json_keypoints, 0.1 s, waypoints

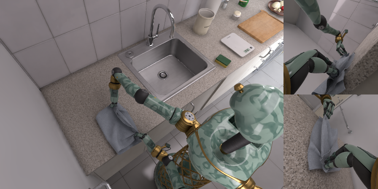R 262 -538 947, 22 -8 -97, 58 81 7, 0, tips 12 35 106, 19 42 106, 3 41 106. L 253 -309 941, 28 -77 -57, -8 58 -81, 0, tips 14 -34 106, 17 -46 107, 4 -42 107. Camera 453 -81 1867, -35 -39 -85, -80 60 5
{"right": {"points": [235.2, -528.6, 1063.7, 255.7, -546.1, 946.3, 267.3, -529.8, 947.7], "thumb": [12.2, 34.6, 105.8], "index": [19.0, 42.4, 105.6], "middle": [3.2, 40.8, 105.7]}, "left": {"points": [219.3, -216.1, 1009.8, 251.8, -302.9, 932.9, 253.3, -314.4, 949.2], "thumb": [13.6, -34.0, 105.9], "index": [17.2, -45.9, 106.5], "middle": [4.2, -41.6, 106.8]}}

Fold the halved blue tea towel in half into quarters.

{"right": {"points": [226.4, -521.8, 1046.8, 248.1, -545.3, 930.7, 258.4, -527.6, 930.8], "thumb": [14.2, 52.2, 100.2], "index": [17.1, 33.1, 101.8], "middle": [4.0, 36.1, 103.5]}, "left": {"points": [196.7, -216.7, 992.2, 245.5, -301.8, 922.4, 243.0, -313.8, 938.2], "thumb": [14.3, -52.3, 100.2], "index": [17.5, -34.9, 103.1], "middle": [4.0, -35.3, 103.8]}}
